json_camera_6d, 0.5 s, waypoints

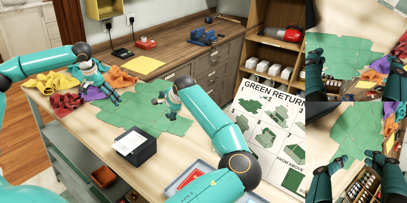R 53 26 966, -19 30 93, -27 -93 24, 40, tips 0 -29 146, 12 28 147, -12 28 147. L -216 -17 1027, 13 67 73, -90 -23 38, 126, tips 0 84 140, 12 -83 141, -12 -83 141. Base. Camera 1555, -2 -83 -55
{"right": {"position": [0.053, 0.026, 0.966], "rotation": [-0.944, 0.203, -0.262, -0.268, -0.932, 0.245], "gripper": 0.040, "thumb": [0.000, -0.029, 0.146], "index": [0.012, 0.028, 0.147], "middle": [-0.012, 0.028, 0.147]}, "left": {"position": [-0.216, -0.017, 1.027], "rotation": [-0.423, 0.706, -0.568, -0.896, -0.234, 0.377], "gripper": 0.126, "thumb": [0.000, 0.084, 0.140], "index": [0.012, -0.083, 0.141], "middle": [-0.012, -0.083, 0.141]}, "base": [0.000, 0.000, 0.000]}

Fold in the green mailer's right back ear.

{"right": {"position": [0.053, 0.025, 0.969], "rotation": [-0.944, 0.202, -0.262, -0.268, -0.931, 0.247], "gripper": 0.040, "thumb": [0.000, -0.029, 0.146], "index": [0.012, 0.028, 0.147], "middle": [-0.012, 0.028, 0.147]}, "left": {"position": [-0.216, -0.017, 1.030], "rotation": [-0.423, 0.705, -0.569, -0.896, -0.233, 0.378], "gripper": 0.126, "thumb": [0.000, 0.084, 0.140], "index": [0.012, -0.082, 0.141], "middle": [-0.012, -0.082, 0.141]}, "base": [0.072, 0.048, -0.060]}
